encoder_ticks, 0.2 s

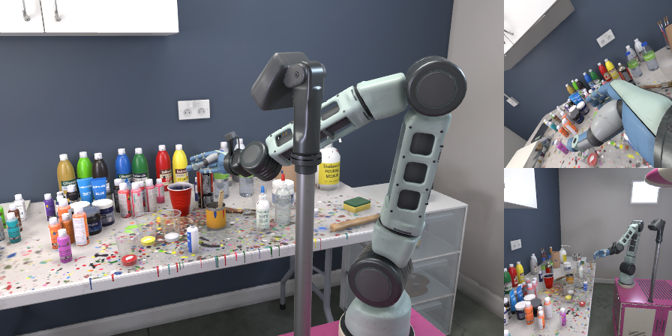R joints -38 -14 17 137 49 -28 45, 578 326 1060, 32 92 -24, 94 -33 -1, 65, tips 13 0 105, 18 78 105, 3 78 105, -10 79 102, -24 80 90. Camera -503 531 1358, 91 -32 -28, -33 -94 -1
1613,1884,2244,3602,2607,1731,2563,65,13,0,105,18,78,105,3,78,105,-10,79,102,-24,80,90

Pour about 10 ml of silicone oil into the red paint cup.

1624,1958,2285,3633,2663,1585,2592,65,13,0,105,18,78,105,3,79,105,-11,79,102,-24,80,90
